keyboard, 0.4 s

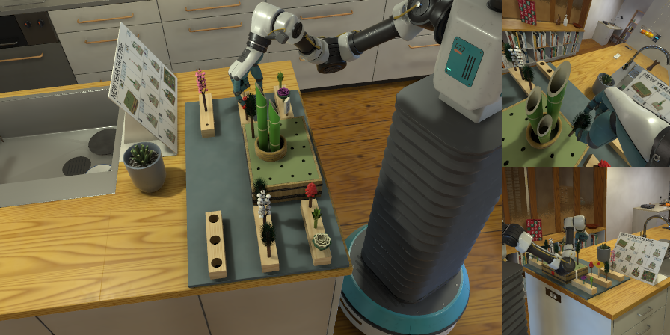R -50 812 1007, 13 97 -23, -87 0 -48, 20, tips 15 22 124, 15 71 125, 6 45 63, -10 43 56, -22 42 51. Base. Camera 1054, -4 74 67, 100 6 0

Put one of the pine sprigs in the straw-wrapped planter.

> a2 x15 thumb -1 0 0
